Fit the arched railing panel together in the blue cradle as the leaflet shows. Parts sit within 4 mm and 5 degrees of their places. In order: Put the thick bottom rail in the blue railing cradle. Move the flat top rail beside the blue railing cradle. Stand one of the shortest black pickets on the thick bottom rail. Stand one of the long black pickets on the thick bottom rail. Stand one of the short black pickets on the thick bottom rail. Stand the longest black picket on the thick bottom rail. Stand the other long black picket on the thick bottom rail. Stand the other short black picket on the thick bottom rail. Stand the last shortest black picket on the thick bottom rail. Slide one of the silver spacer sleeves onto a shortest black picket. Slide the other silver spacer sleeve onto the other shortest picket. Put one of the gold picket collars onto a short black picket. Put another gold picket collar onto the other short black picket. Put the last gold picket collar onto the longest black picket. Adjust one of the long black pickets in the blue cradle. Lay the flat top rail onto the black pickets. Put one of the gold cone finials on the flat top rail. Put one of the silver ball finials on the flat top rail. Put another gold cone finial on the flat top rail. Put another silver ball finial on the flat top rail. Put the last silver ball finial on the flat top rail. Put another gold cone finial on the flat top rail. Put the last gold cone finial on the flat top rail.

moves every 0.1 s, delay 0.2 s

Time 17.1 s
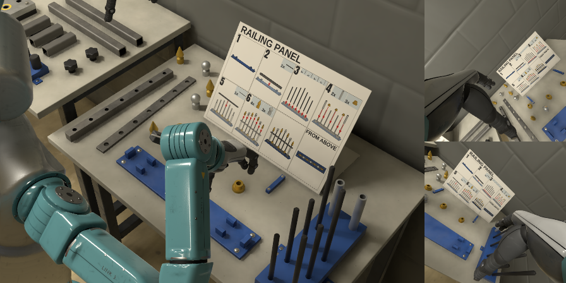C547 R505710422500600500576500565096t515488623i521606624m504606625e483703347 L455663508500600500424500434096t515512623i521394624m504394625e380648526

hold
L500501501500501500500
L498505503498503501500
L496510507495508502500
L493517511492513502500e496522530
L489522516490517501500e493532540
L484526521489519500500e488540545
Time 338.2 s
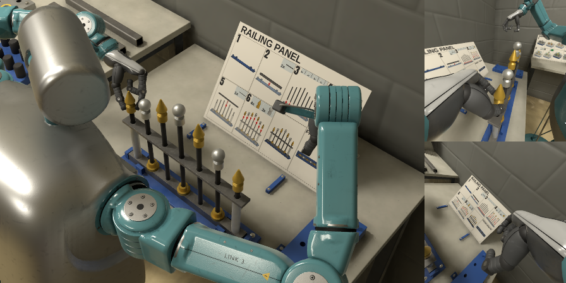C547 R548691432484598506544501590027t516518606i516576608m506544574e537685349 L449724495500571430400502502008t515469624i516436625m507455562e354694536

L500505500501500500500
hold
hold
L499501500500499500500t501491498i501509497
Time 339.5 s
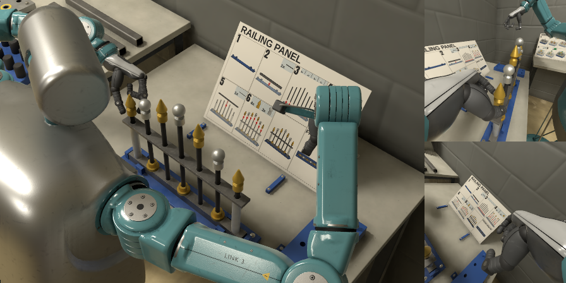C547 R548691432484598506544501590027t516518606i516576608m506544574e537685349 L449727495501572431400502500016t516474624i516431625m507456564e353695536

L500495500i499499500m499500506
L500486500
L500476500
L500471500m500500501
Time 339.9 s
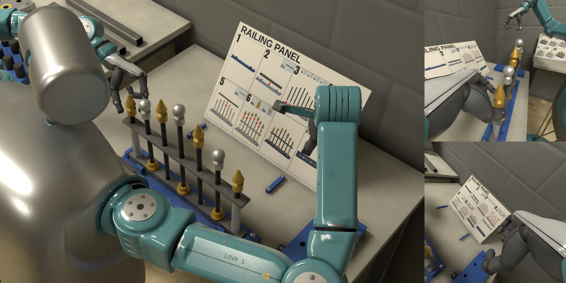C547 R548691432484598506544501590027t516518606i516576608m506544574e537685349 L449725495501572431400502500022t515478624i515427625m506456573e353694536

L500468500m500500501e503487501
L501468500
L502472502
L503481505
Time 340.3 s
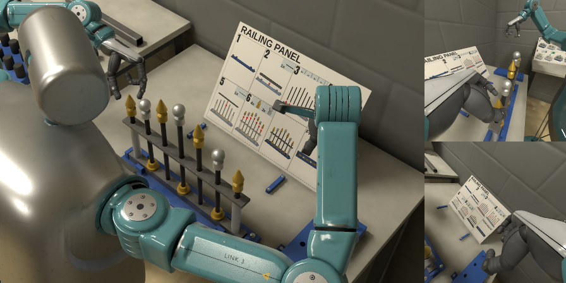C547 R548691432484598506544501590027t516518606i516576608m506544574e537685349 L449712495501572431400502500022t515478624i515427625m506456574e353690536

L506491513
L512501524500499500500
L517509533
L521515538500500500500
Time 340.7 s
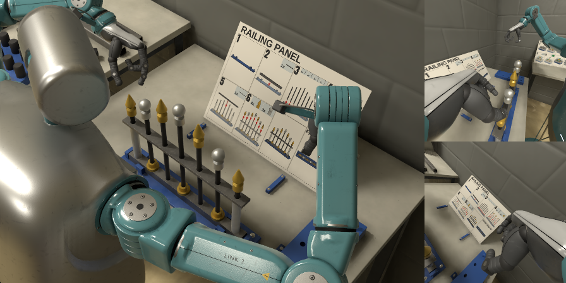C547 R548691432484598506544501590027t516518606i516576608m506544574e537685349 L451707499501572431400502500022t515478624i515427625m506456574e355688537

L520516535500501500500
L516513526
L510507516e511499503
hold
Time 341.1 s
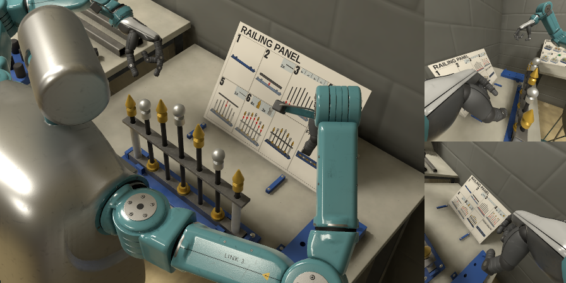C547 R548691432484598506544501590027t516518606i516576608m506544574e537685349 L460713514501572430400502501022t515478624i515427625m506456574e365692540

hold
hold
L500500500
hold
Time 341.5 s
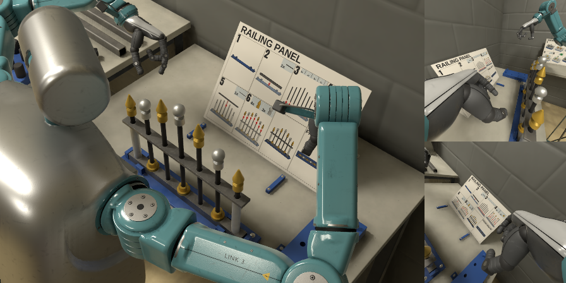C547 R548691432484598506544501590027t516518606i516576608m506544574e537685349 L461713516501572431400502500022t515478624i515427625m506456574e366691540

hold
hold
hold
hold
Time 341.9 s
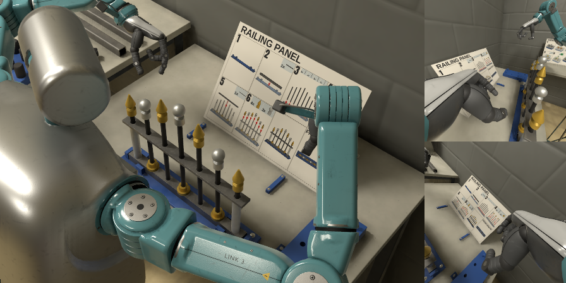C547 R548691432484598506544501590027t516518606i516576608m506544574e537685349 L461713516501572431400502500022t515478624i515427625m506456574e366691540

hold
hold
hold
hold
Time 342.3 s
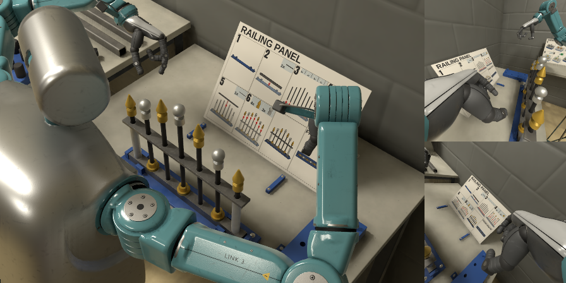C547 R548691432484598506544501590027t516518606i516576608m506544574e537685349 L461713516501572431400502500022t515478624i515427625m506456574e366691540

done
